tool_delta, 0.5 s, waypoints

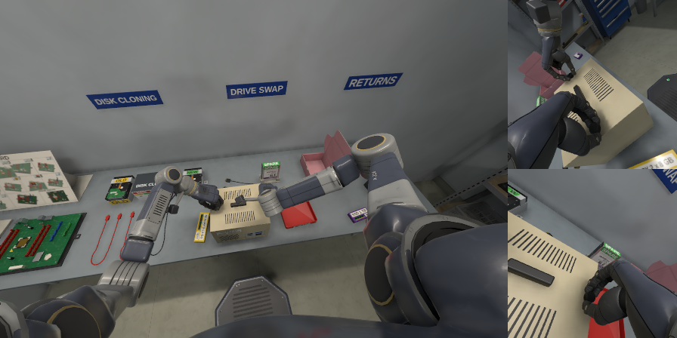R 41 681 351, 0 100 0, 2 0 100, 12, tips 16 33 124, 23 60 126, 6 60 125, -10 41 56, -22 42 51. L -176 682 319, 0 100 0, -100 0 -3, 12, tips 13 -33 124, 24 -59 125, 6 -60 125, -10 -43 56, -22 -42 51. Base. Head -10 52. Camera 1677, 0 79 61, 100 0 0

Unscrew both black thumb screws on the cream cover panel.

R499499500500501370488t500516495i498491497m500494497r500502499l500500500 L501498500500500370488t505483494i499506498m500506498r500499500l500500500 B500500500
